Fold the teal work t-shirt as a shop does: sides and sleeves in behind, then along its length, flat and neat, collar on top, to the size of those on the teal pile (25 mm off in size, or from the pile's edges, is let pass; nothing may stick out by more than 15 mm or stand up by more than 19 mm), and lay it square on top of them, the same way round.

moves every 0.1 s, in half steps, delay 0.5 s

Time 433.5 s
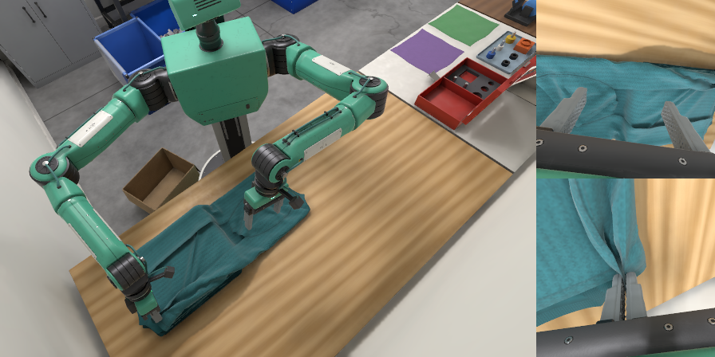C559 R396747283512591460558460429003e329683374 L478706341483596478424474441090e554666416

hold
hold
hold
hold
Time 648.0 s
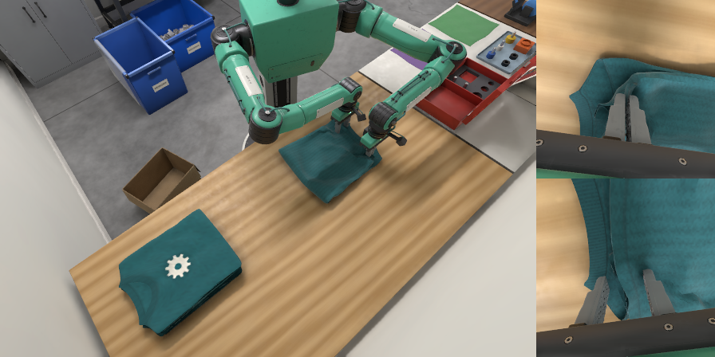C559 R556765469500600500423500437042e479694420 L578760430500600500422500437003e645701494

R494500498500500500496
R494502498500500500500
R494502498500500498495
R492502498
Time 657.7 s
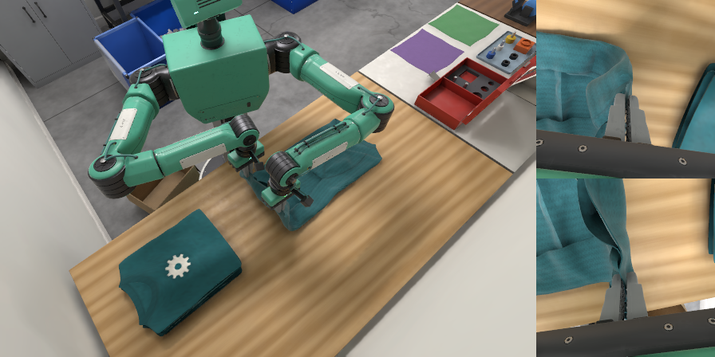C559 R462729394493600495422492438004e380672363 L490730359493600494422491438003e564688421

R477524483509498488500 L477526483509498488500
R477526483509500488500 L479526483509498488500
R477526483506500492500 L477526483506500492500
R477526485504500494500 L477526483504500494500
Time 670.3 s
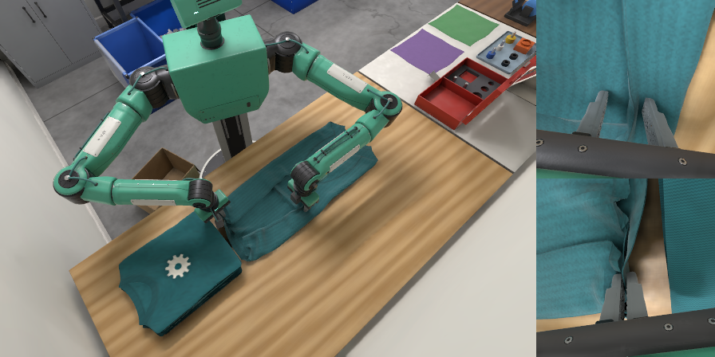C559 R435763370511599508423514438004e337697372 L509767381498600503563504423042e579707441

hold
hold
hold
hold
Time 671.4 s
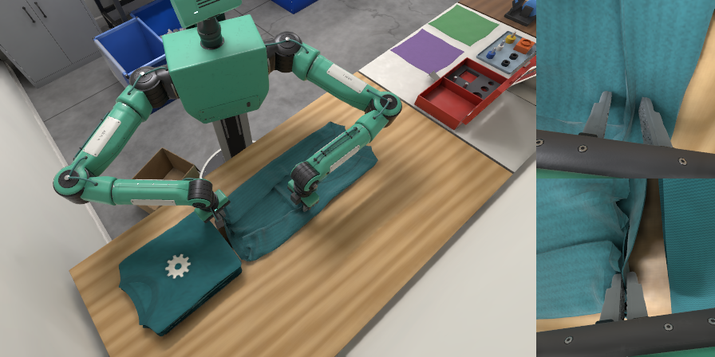C559 R435764370511599508423514438004e337697372 L509768381497600503563504423032e579708441

L504502496502500502500
L504504496502500502490
L504502496
L504502498500500500494
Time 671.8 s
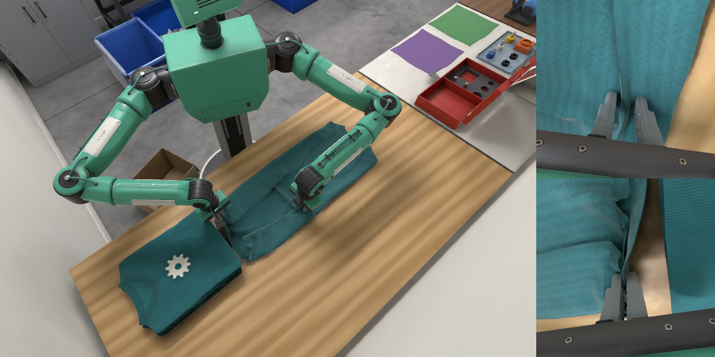C559 R435763370511599508423514438004e337697372 L510768380493599509563511423022e579708440

L504502496
L502502496500500500497
L504502496
L502502498
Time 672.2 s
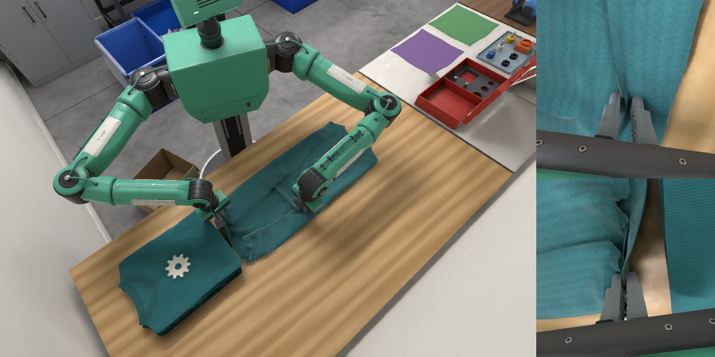C559 R435763370511599508423514438004e337697372 L511768379492599510563513423014e579708441

hold
hold
hold
hold
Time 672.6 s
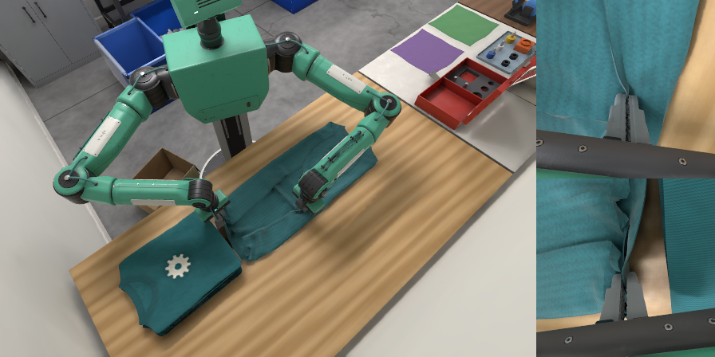C559 R435763370511599508423514438004e337697372 L512768377492599510563512423002e579708440

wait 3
L500498502498500498500
L500494502496500496500
L498490504492502494500
L498486506490502491500
L496482508488500491500
L496482508488500491500
L494484508488500491500
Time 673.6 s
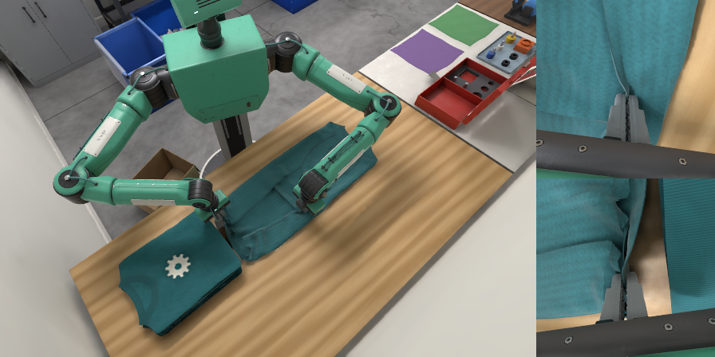C559 R435763370511599508423514438004e337697372 L512768377493599509563512423002e579708440

L493488510488500491500
L491490514490500491500
L489492515490500491500
L487494515490500491500
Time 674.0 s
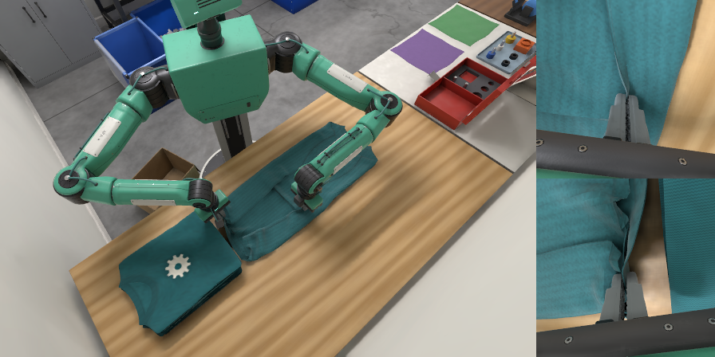C559 R435763370511599508423514438004e337697372 L511765378498600503563503422002e579706441

L489496515492500494500
L489500515492500494500
L489502513492500494500
L491506512494500496500
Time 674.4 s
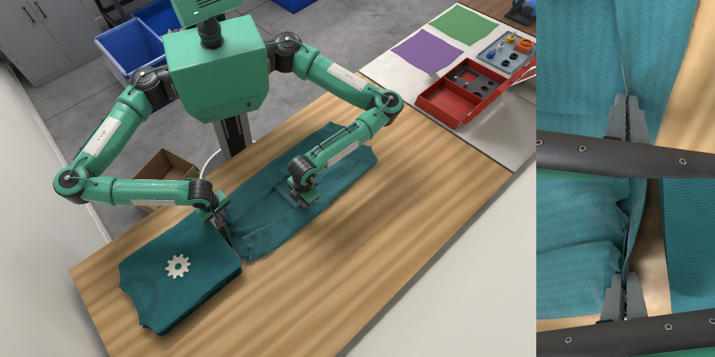C559 R435763370511599508423514438004e337697372 L510763380505600495563493422002e580705441

L493508512494500496500
L493508510
L496506506498500498500
L498502504
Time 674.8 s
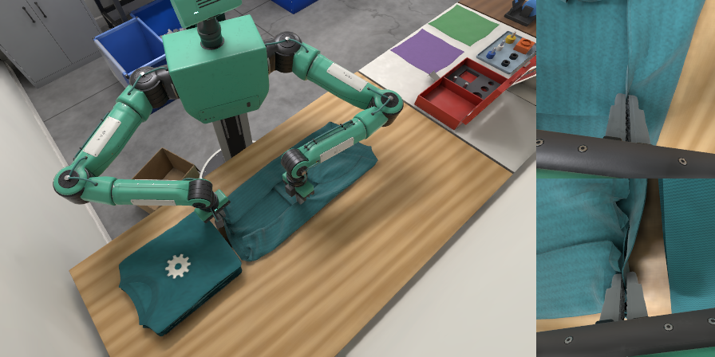C559 R435763370511599508423514438004e337697372 L508762383510599488562484423002e579705440

hold
L500498502498500500500
hold
hold
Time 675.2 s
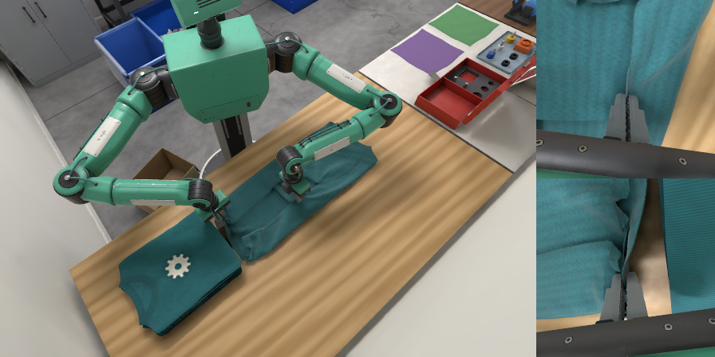C559 R435763370511599508423514438004e337697372 L506764385513598484561480424002e579706440

hold
L498498504502500502500
L496498508504500502500
L495498512506500504500
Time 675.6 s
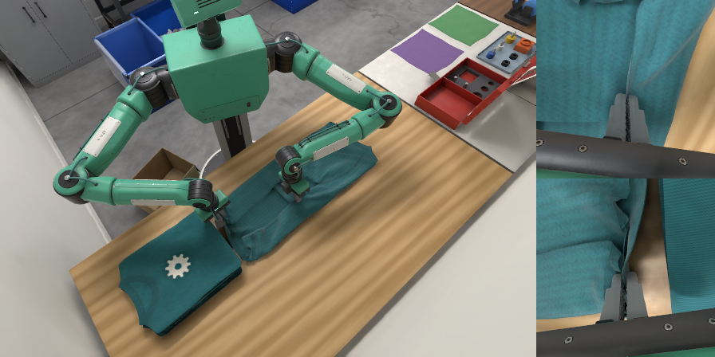C559 R435763370511599508423514438004e337697372 L506764385514598484561479424002e579706439

L493500514510500509500
L493504512515500513500
L495508510517500515500
L498510508517500515500
L498510506515500513500
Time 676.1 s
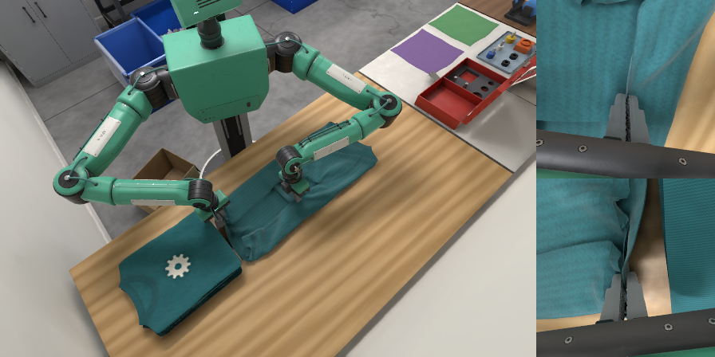C559 R435763370511599508423514438004e337697372 L505764386513598485562480424002e579706440

L498508504512500509500
L500504502506500504500
L500500502504500502500
hold
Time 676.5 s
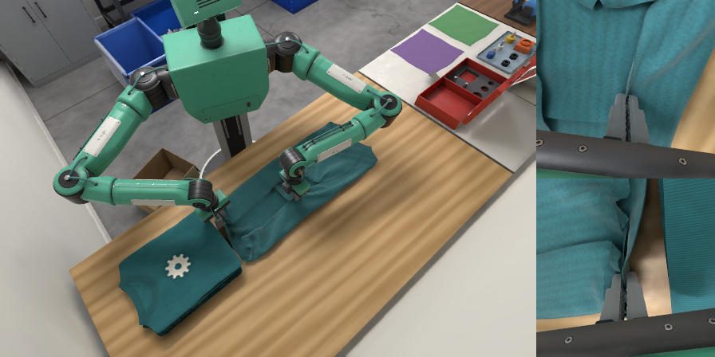C559 R435763370511599508423514438004e337697372 L504765388504600495563493422002e579708441

hold
hold
hold
L500500502
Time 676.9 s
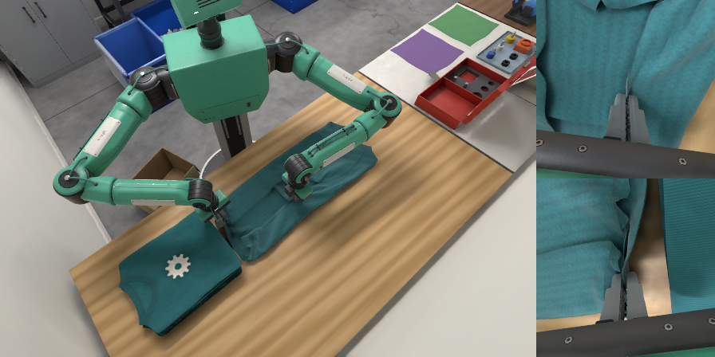C559 R435763370511599508423514438004e337697372 L504767388497600503563504422002e579709442

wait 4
L500500504
hold
L500502502
L500504502
L498504504500500502510
L496502506504500504500
L494500508506500504512
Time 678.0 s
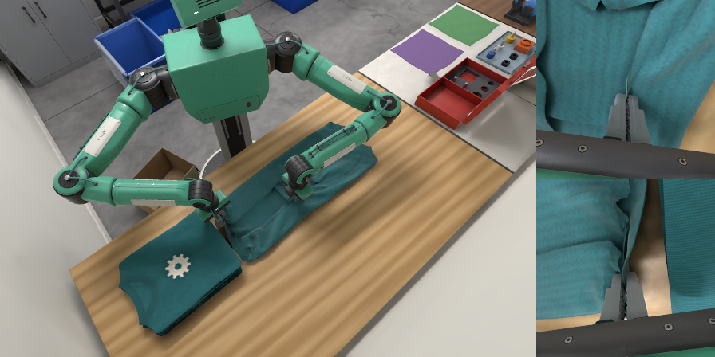C559 R435763370511599508423514438004e337697372 L504768388497600504563505422002e579709442

L493502510
L493502512502500500510
L491502514500500500500
L491502512498500500510
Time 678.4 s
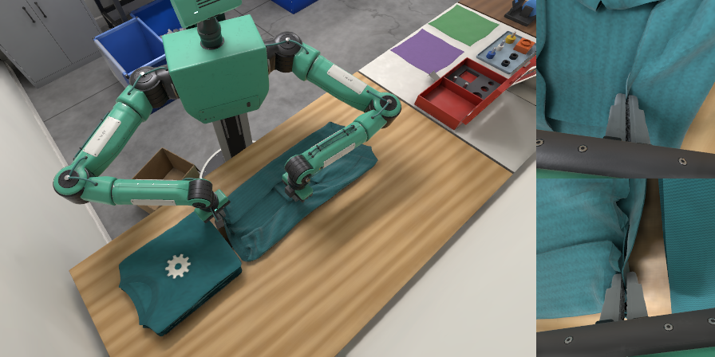C559 R435763370511599508423514438004e337697372 L504768389496600504563506422010e580710442

L493502512498500498500
L493502510498500498508
L491502512498500498500
L493502510498500498500
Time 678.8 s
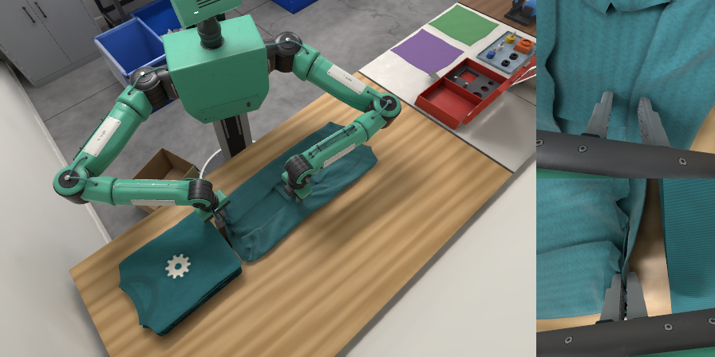C559 R435763370511599508423514438004e337697372 L503767390495600507563509423032e579710442

hold
hold
hold
L500494502
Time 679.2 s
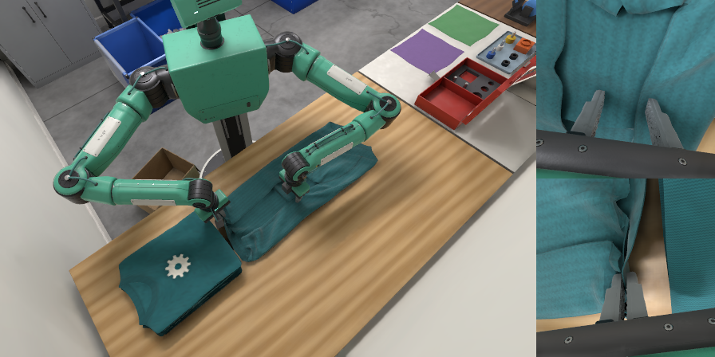C559 R435763370511599508423514438004e337697372 L501767392496600505563506423050e579710442

L500486502
L498478502
L498470502
L500466500498500500500
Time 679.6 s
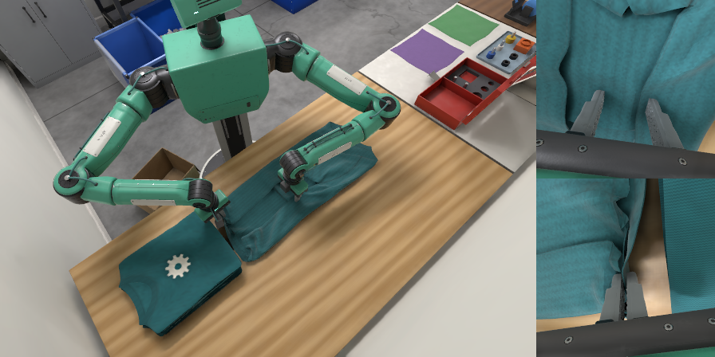C559 R435763370511599508423514438004e337697372 L500768393497600504563505423050e579710442

L504466494
L509468486496500498500
L513470479
L516476473496500498500
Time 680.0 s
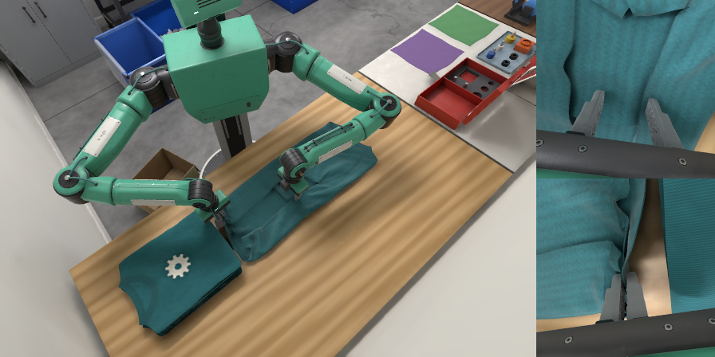C559 R435763370511599508423514438004e337697372 L500764393497600504563505423050e579709441

L516480473
L513486479498500498500
L511492485498500498500
L504494492
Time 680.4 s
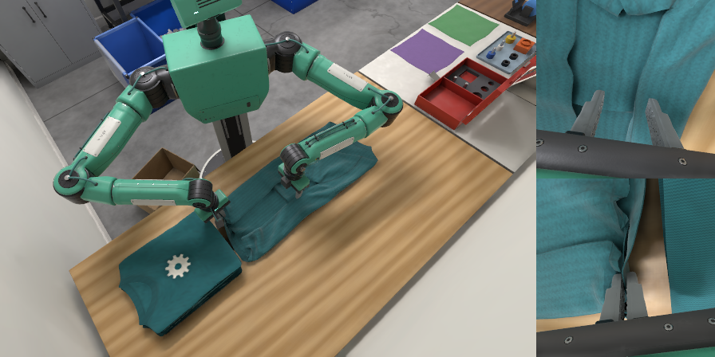C559 R435763370511599508423514438004e337697372 L502758391498600502563503422050e580706441

hold
hold
L500500502
hold
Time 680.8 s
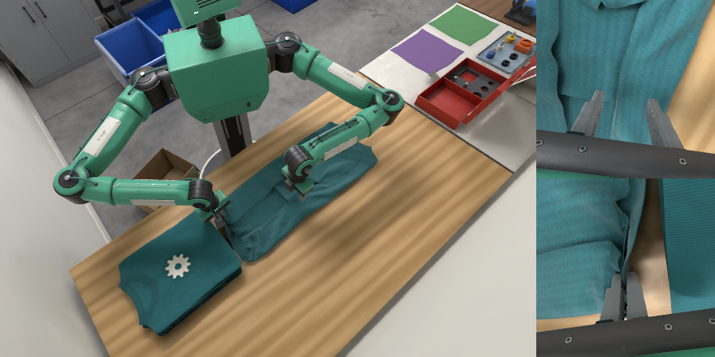C559 R435763370511599508423514438004e337697372 L505754385499600501563501422050e580704440

hold
L502498500500504500476
L504498500500510500500
L506498500500516500500
L510498501500520500500
L512498501498524500500
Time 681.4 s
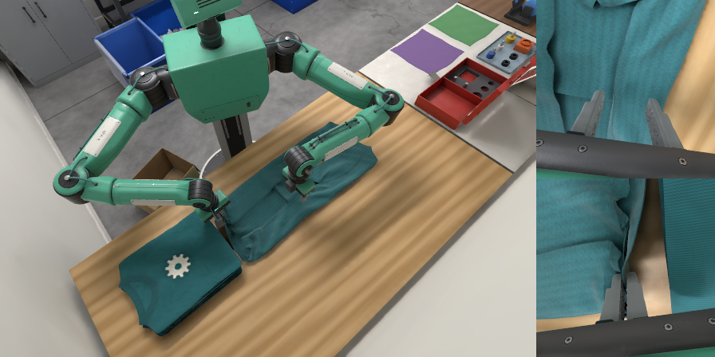C559 R435763370511599508423514438004e337697372 L505754384500600500563500422050e579703440

L514500499498526500500
L514500499500528500500
L512500499500530500500
L512500501500530500500e504492504
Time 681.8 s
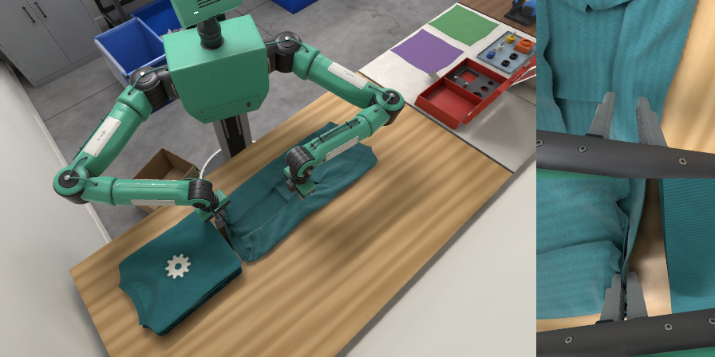C559 R435763370511599508423514438004e337697372 L506754384500600500556501417026e580703440

L512500501500528500500
L512500499500528500500
L512502499500528500500
L512502499500528500500
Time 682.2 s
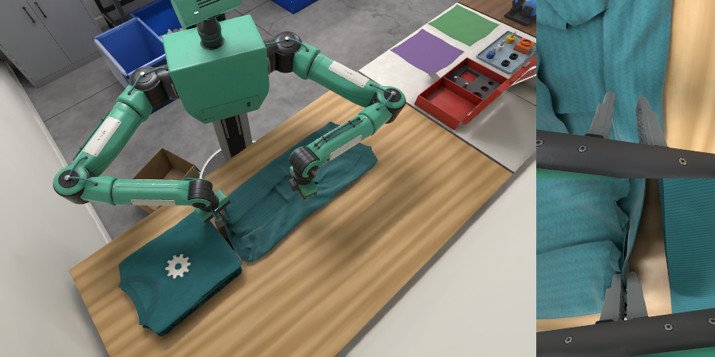C559 R435763370511599508423514438004e337697372 L509754384499600500538500408026e581703442

L512500501498528500500
L512500501498528500500
L512500499500528498500
L512502499500528498500
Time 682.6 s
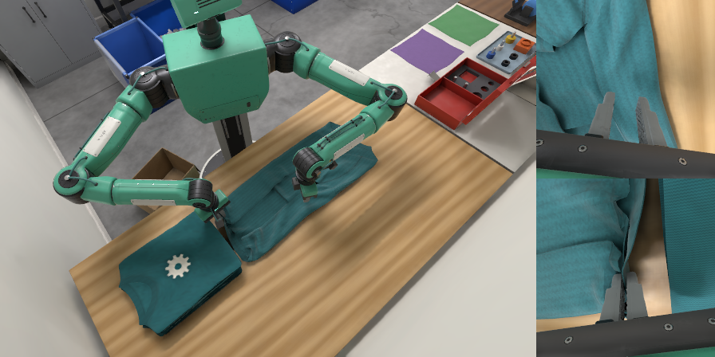C559 R435763370511599508423514438004e337697372 L512754383499600500517500401026e582702443

L510502499500528500486
L512502499498528500500
L512502499498528500500
L512502499498530502500
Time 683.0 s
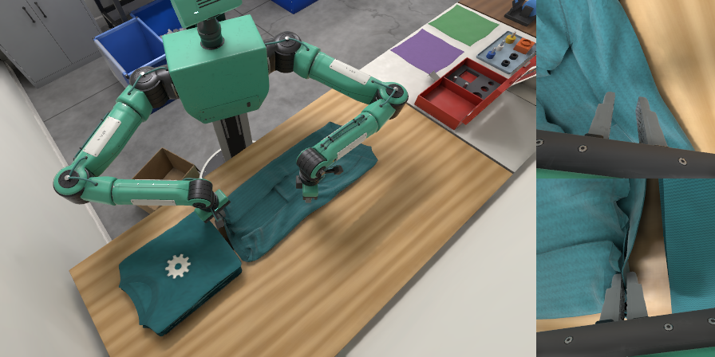C559 R435763370511599508423514438004e337697372 L515755383499600500496500400026e583701445

L512502499498530502500
L512504499498528500500e504492504
L512506497498528500500e504492504
L512506497498528502500e504498506
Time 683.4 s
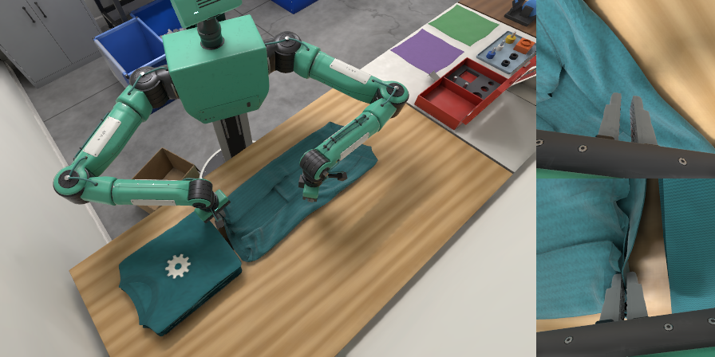C559 R435763370511599508423514438004e337697372 L518756382500600500475500403012e584701446

L512506499498528502500e504506508
L510510499498528500500e502504504
L508512498498528500500e502506504
L506512500498528502500
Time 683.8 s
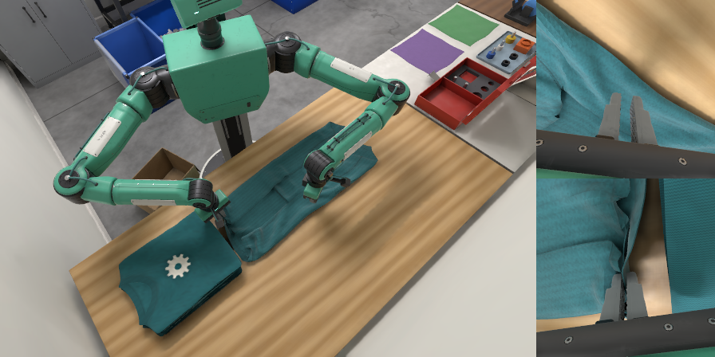C559 R435764370511599508423514438004e337697372 L520757381499600499454498411012e585701448

L504514500498528502500
L502518500498522500500
L500522502498514500500
L500524502
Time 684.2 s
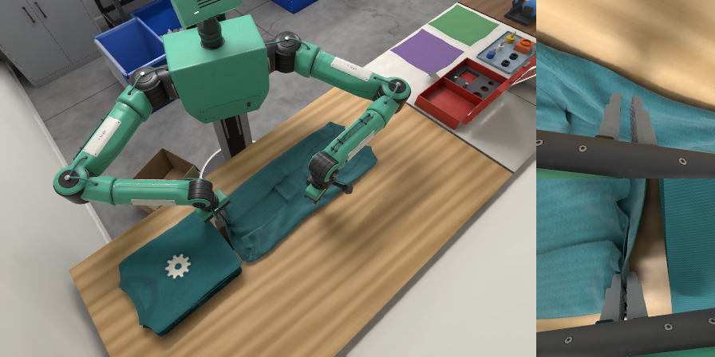C559 R435763370511599508423514438004e337697372 L523759380498600498436497423012e586701450

L500522502500502500500
L500512502
hold
hold
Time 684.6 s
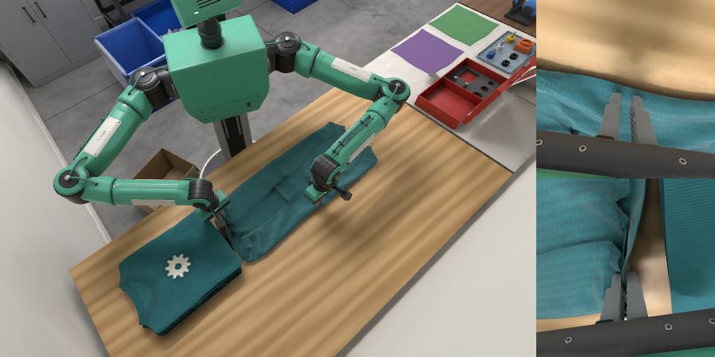C559 R435763370511599508423514438004e337697372 L524763380496600497423496436012e587702451

L498500502
L498502502
L498504502
L500506500
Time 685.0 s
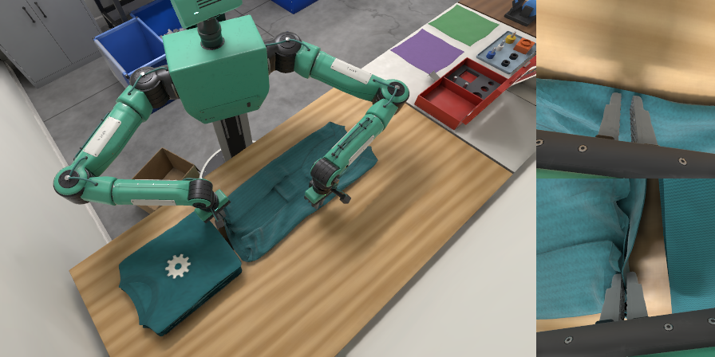C559 R435763370511599508423514438004e337697372 L524767380496600497422495437012e587704452

L500506500
L498506502
hold
hold
L498506500500500500508
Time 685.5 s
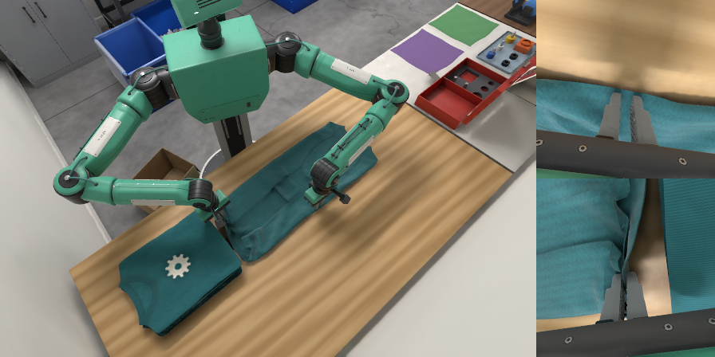C559 R435763370511599508423514438004e337697372 L524768380496600497422495437012e586705451

L494506498
L492506498502500498516
L490504495
R500498502502500500500 L488504495500500500524
L490504495500500500500
L492506498500500500511
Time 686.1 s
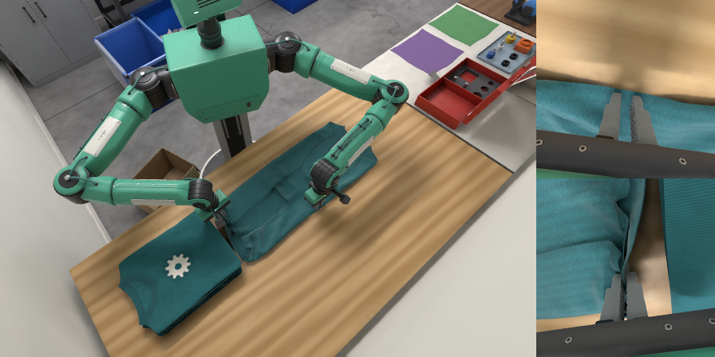C559 R435763371511599508423514438004e337697372 L524768380497600497422496437012e586705451

L492504496500500500500
L492504496500500500508
R498500500 L490504495
L492504496500500500508
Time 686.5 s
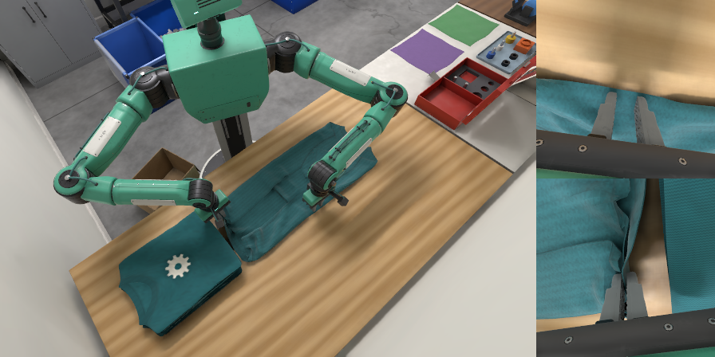C559 R435763371511599509423514438004e337697372 L522768379498600498422497437033e585705449

L490504495
L492504496500500500508
L492504496
L492504498500500502509
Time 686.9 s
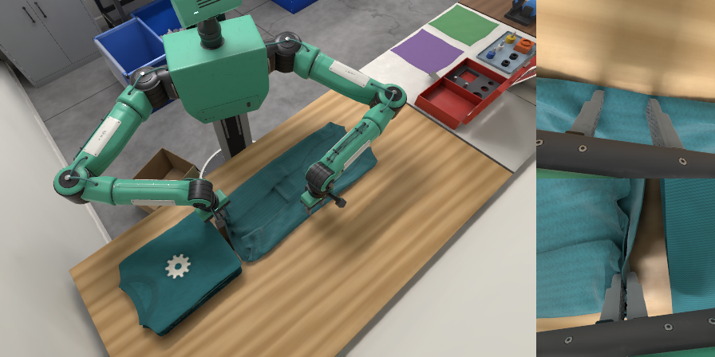C559 R435763371511599509423514438004e337697372 L521768378498600499422498437052e584705447

L490504495
L492504496500500502508
L490504495
L492504498498500500508
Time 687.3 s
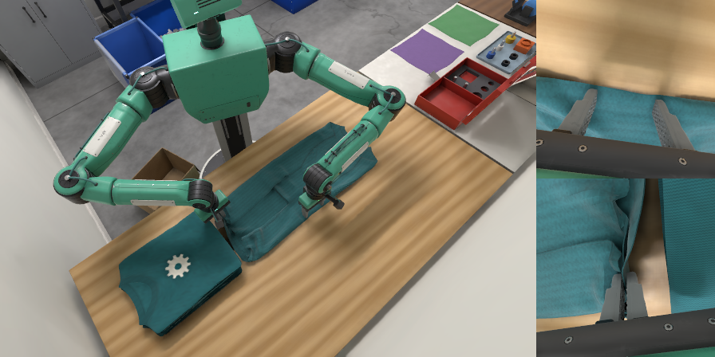C559 R435764371511599509423514438004e337697372 L519768376499600499422498437067e582705445

L490504495
L490504495500500502508
L490504495
L492504498498500502508
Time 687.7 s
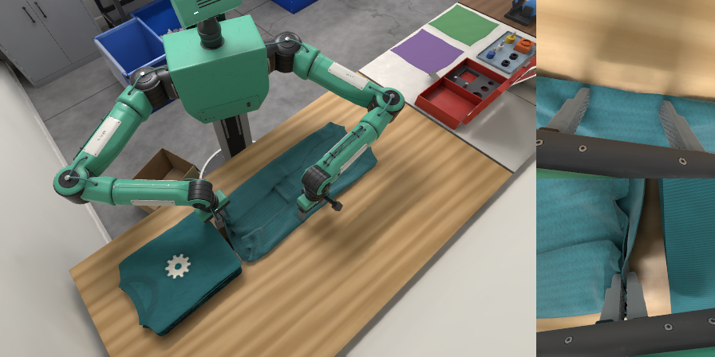C559 R435764371511599509423514438004e337697372 L518768375498600499422498437084e581706443

L492504496
L494504498
hold
L496506500
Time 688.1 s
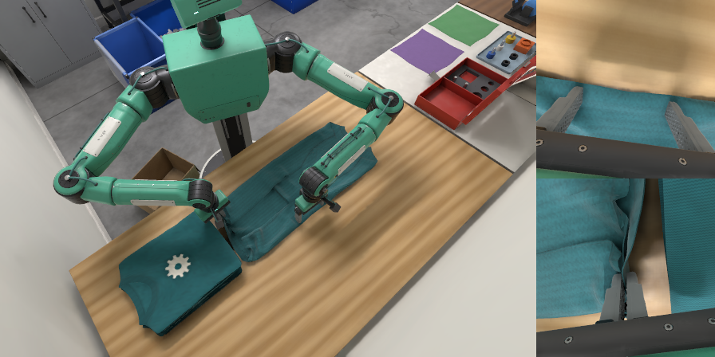C559 R435763371511599509423514438004e337697372 L516768374499600499422499437100e580706441

hold
hold
L498492500500500502500
L496484500
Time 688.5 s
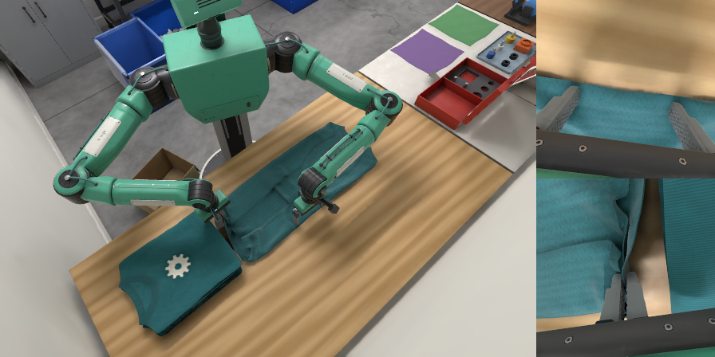C559 R435763371511599509423514438004e337697372 L515768373499600499422499437108e579706440

R500498502 L492480498
L486482493496498502490
L469486478496498502490
L452490461498500504460
L443494455498500504460
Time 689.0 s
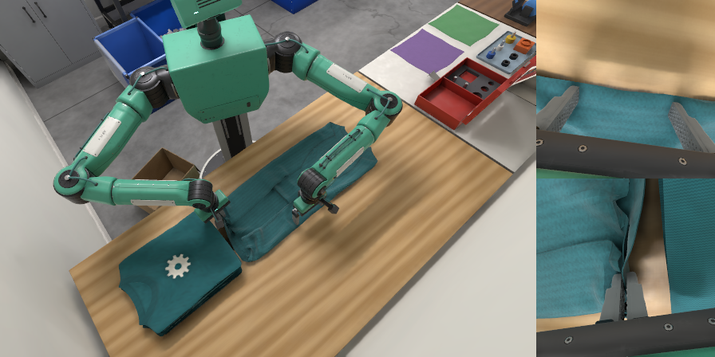C559 R435764370511599509423514438004e337697372 L515767373499600500422499438108e579706440

L446496457498500502460
L464502472498500502460
L483510489498500502467
L496518500
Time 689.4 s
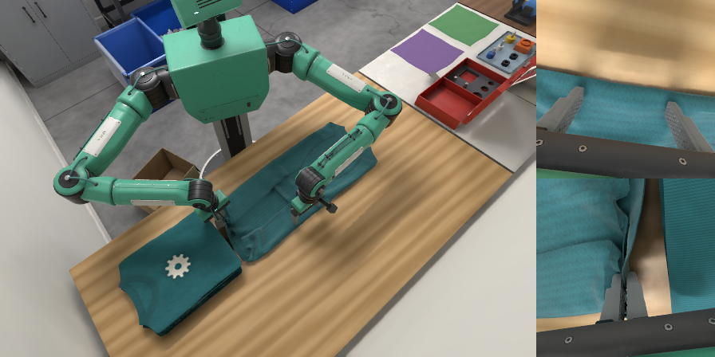C559 R435763371511599509423514438004e337697372 L511764370498600498423497437098e577705437

L500522502
L500514502
hold
hold
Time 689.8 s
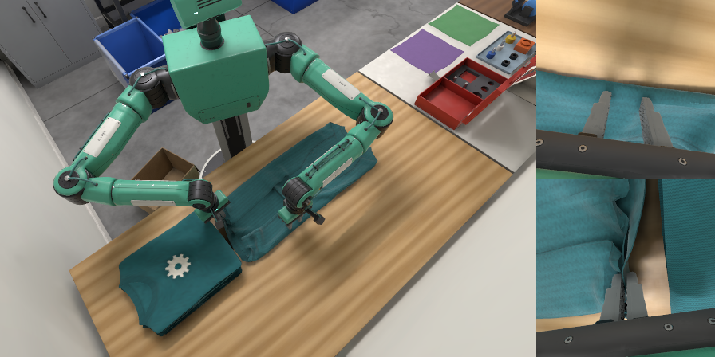C559 R434764370511599509423514438004e337697372 L501764361496600497422495437024e569706428

hold
hold
L500502502
L500504502
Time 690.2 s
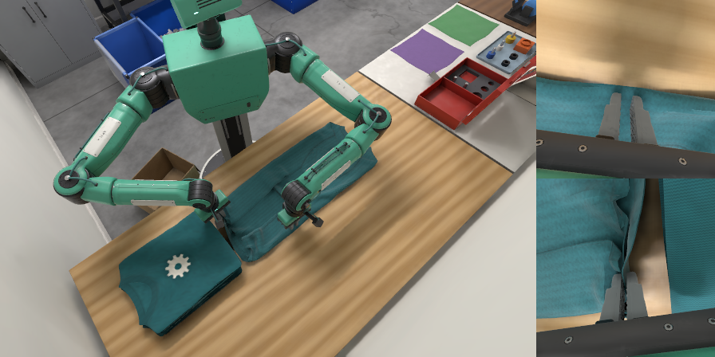C559 R435763371511599509423514438004e337697372 L500768361495600497423494437012e568709428

L500506502
hold
hold
L500506500
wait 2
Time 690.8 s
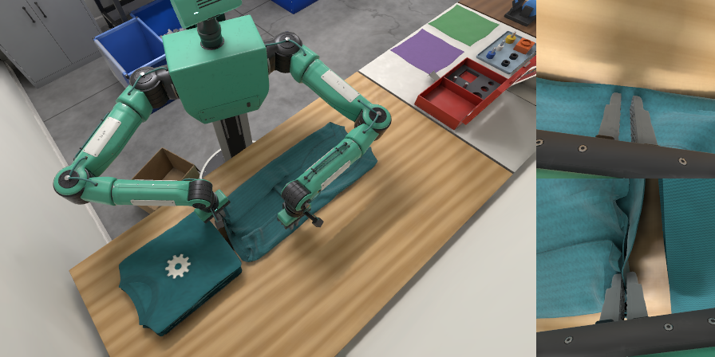C559 R435763371511599509423514438004e337697372 L500768361495600497422494437012e568709428

L500506502500500500508
L498506500500500498500
L494506498500500498512
L492506496
L494506496500500498508
L492504496
L492506498500500500508
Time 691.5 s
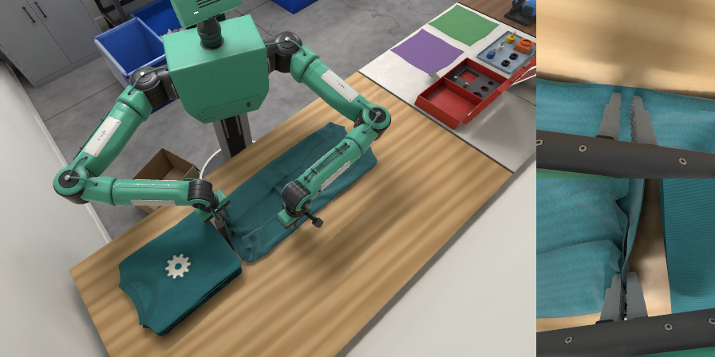C559 R435763371511599509423514438004e337697372 L500768361495600497423495437016e568709428

L492506496
L492504496500500500508
L492506496
L492506496500500500508
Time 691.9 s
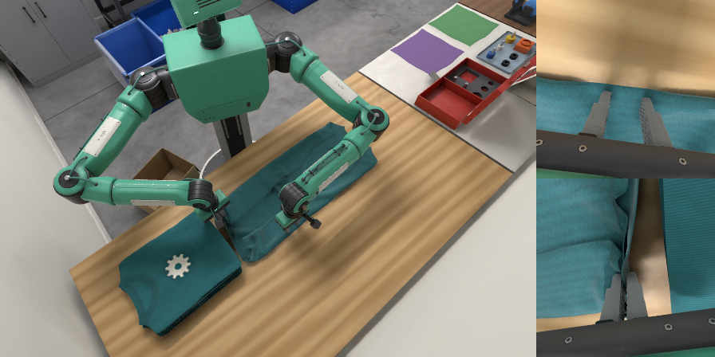C559 R435763371511599509423514438004e337697372 L499768360497600498422496437036e566709426

L492506496
L492506496498500502508
L492504496
L492506498498500500508
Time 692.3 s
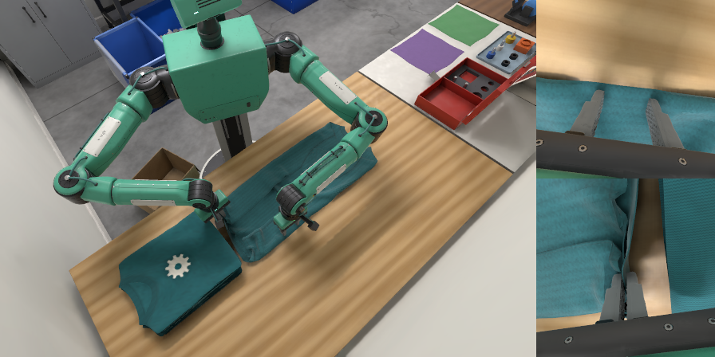C559 R435763371511599509423514438004e337697372 L497768358498600498422497437052e564709424

L492506496
L492504496500500502508
L490504495
L492506498498500502508
